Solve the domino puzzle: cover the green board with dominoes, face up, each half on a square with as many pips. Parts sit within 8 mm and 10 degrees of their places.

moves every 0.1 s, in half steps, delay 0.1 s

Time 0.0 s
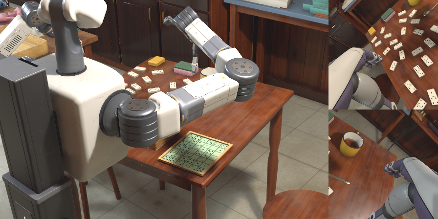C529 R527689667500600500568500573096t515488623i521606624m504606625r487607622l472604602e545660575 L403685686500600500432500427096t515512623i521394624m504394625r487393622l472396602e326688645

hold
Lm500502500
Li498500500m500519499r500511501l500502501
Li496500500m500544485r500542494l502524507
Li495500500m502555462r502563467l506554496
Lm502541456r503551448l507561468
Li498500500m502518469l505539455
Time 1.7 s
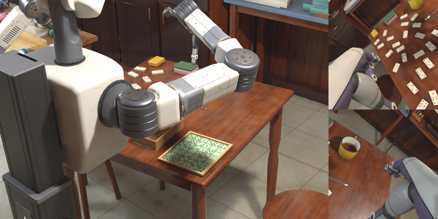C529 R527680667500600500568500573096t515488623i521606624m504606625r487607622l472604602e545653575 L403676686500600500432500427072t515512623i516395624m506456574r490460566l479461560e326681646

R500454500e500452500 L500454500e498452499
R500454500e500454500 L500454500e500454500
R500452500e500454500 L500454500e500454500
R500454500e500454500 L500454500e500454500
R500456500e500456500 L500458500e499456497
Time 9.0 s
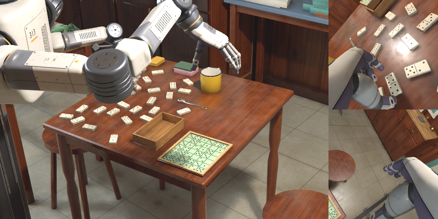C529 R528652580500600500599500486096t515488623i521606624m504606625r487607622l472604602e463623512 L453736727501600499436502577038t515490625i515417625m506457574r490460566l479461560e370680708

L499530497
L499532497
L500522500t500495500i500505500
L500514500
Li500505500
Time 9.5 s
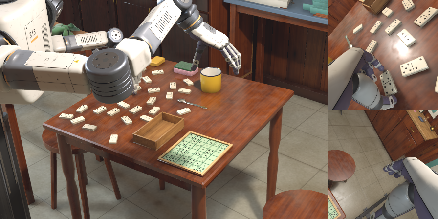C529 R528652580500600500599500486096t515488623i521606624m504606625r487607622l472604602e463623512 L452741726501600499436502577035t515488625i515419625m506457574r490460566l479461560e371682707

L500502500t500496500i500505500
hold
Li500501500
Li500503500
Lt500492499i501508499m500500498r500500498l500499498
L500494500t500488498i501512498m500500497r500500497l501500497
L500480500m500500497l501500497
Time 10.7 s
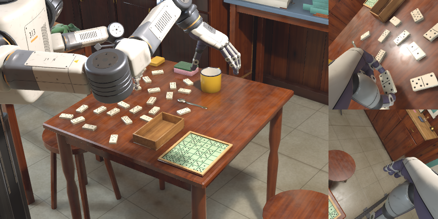C529 R528652580500600500599500486096t515488623i521606624m504606625r487607622l472604602e463623512 L457732720502600498433502575029t515485624i515425625m506456568r491460560l479461555e370681707

L584490392498492499500m500500497r500499497l500499498
L587498386
L586500385499494497500m500500497l500499498
L585498387499492497500m500499498r499499499
L586498385498492499500
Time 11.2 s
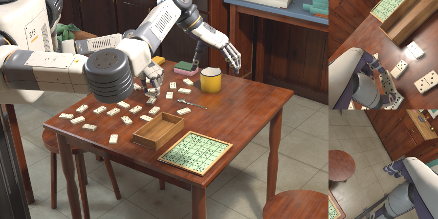C529 R528652580500600500599500486096t515488623i521606624m504606625r487607622l472604602e463623512 L479730692502600498429503571029t515485624i515425625m506456564r491459557l479459552e381687705

L586492385498494499500e581536463
L586486388499494497500m500499499r500499499l500499500e585536456
L585484387498494496500e587534448
L584490389498492499500e588530442
L584498389498492499500e589526433
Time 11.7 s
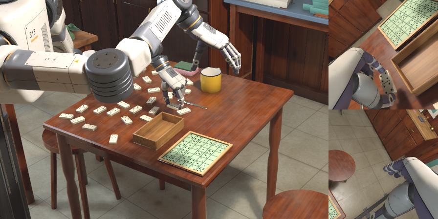C529 R528652580500600500599500486096t515488623i521606624m504606625r487607622l472604602e463623512 L500728664503600497425504566030t515485624i515425625m506455562r490458556l478458551e402696696

L585508387499494497500e586522425
L585512387499494497500e583516418
L585512387499494497500e582510413
L582508392499492497500
L576508398499492497500
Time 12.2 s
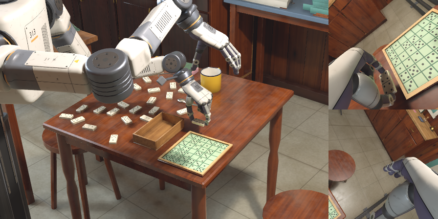C529 R528652580500600500599500486096t515488623i521606624m504606625r487607622l472604602e463623512 L522730636504600497422505562030t515485624i515425625m506455562r490458556l478458551e424700677

L566508411498492499500
L554510429498494499500
L535514455499496497500e531488474
L515518478e512492502
L504516498e502496513
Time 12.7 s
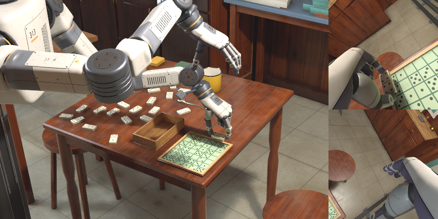C529 R528652580500600500599500486096t515488623i521606624m504606625r487607622l472604602e463623512 L536732618505600497419506558030t515485624i515425625m506455562r490458556l478458551e438698662

L499510502e500500509
hold
hold
hold
L500514500500498500500
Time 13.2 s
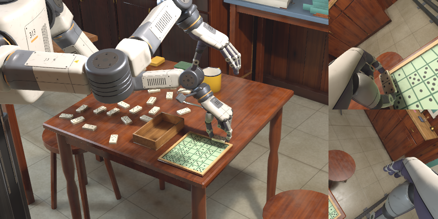C529 R528652580500600500599500486096t515488623i521606624m504606625r487607622l472604602e463623512 L536734618506600496419507558030t515485624i515425625m506455562r490458556l478458551e439697663

L500526500
L498526499
L500518500
L502508501
L502502504t500491499i501509499r500499500
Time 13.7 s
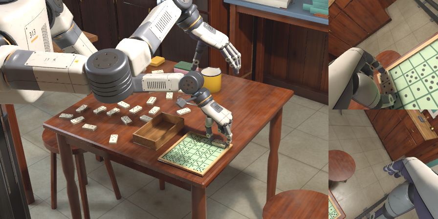C529 R528652580500600500599500486096t515488623i521606624m504606625r487607622l472604602e463623512 L536739618506600497418507557030t515485624i515425625m506455562r490458556l478458551e438698663

L503500506t500497500i500503500r500499500
Lt500501500i500499500r500501500
Lt500503500i500497500r500501500
Lt500504500i500496500
hold
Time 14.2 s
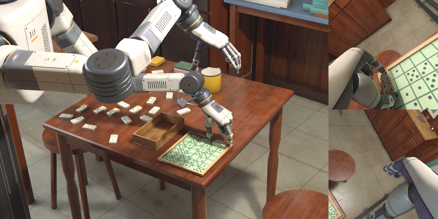C529 R528652580500600500599500486096t515488623i521606624m504606625r487607622l472604602e463623512 L536739618506600496418507557034t515488624i515421625m506455562r490458556l478458551e438698663

Lt500501500i500497500m500501503r500501502l500501502
Lm500502507r500501504
L501498498m500502507l501502505
L504496498m500501507r500501506l500501504
L505496496m500500505l500500503
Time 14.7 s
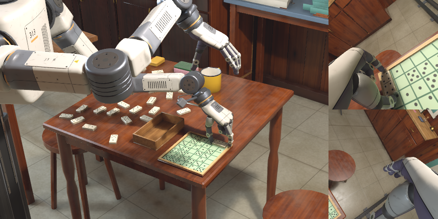C529 R528652580500600500599500486096t515488623i521606624m504606625r487607622l472604602e463623512 L536739618506600496418507557036t515489624i515419625m506457569r490459560l478460555e438698663

L506498494r500500504l500500503
L506500494m500499502r500500502
Lr500500502
L499500502t500501500i500498500m500500501
L495500504
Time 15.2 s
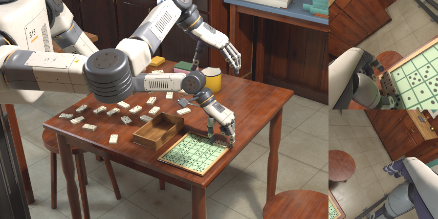C529 R528652580500600500599500486096t515488623i521606624m504606625r487607622l472604602e463623512 L537738617506600497418507557037t515489624i515418625m506456574r490460566l478460559e440697662

L493492505l501501501
L496480502
L492470507500508500500
L482468515503520499500
L461472533504536498500t500488500i500512500
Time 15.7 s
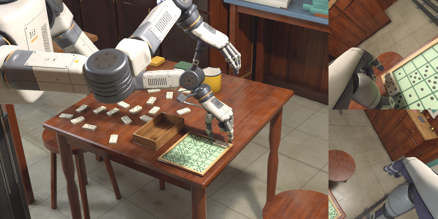C529 R528652580500600500599500486096t515488623i521606624m504606625r487607622l472604602e463623512 L536734619506600496420507560038t515490624i515417625m506457574r490460566l479461560e439697664

L437478550506552494500
L420486565506562494500t500497500i500504500
L408492572506564494500t500495499i501505499m500500499r500500499l500500499
L407494574506564494500t500498500i500503500m500499500r499500500l499500500
L406494573505566491500m500500501l500500501e451476583
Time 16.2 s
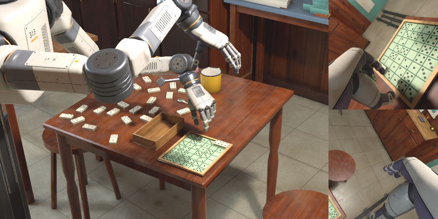C529 R528652580500600500599500486096t515488623i521606624m504606625r487607622l472604602e463623512 L516730635511599499461506592021t515479624i515428625m506456574r490460566l479461559e429694688

L407494574503566490500i500502500m500500501l500500501e449474577
L405498577502566492500t500494499i501507499m500500498r500499499l501500499e449470574
L405500577502566492500t500499500i500500499m500500499r501500500l501500500
L405502577500566491500i500498500
L406504576499566493500m500500501
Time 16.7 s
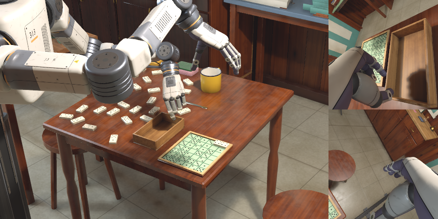C529 R528652580500600500599500486096t515488623i521606624m504606625r487607622l472604602e463623512 L495729651517598494511504599016t515476624i515432625m506456573r490460566l479461559e419688703

L405506577498566492500
L413512572498562492500
L425522563497554494500
L445528549498542496500
L463530532499530497500
